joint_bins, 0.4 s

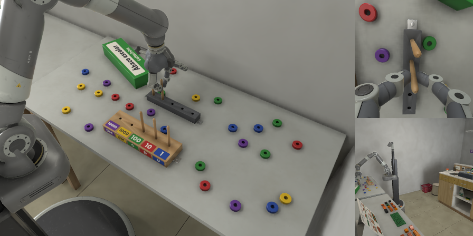R joints -8 26 -5 104 -10 53 -28, 613 45 109, 8 2 -100, 96 26 8, 5, tips 0 -16 176, 30 120 161, 0 12 177, -30 120 161. Torso joints 694. Base. Camera 94 -692 880, 43 53 -73, 77 -64 -2

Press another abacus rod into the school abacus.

128 112 127 131 121 144 124 0 128 129 128 128 121 133 128 127 127 128 121 133 128 128 128 128
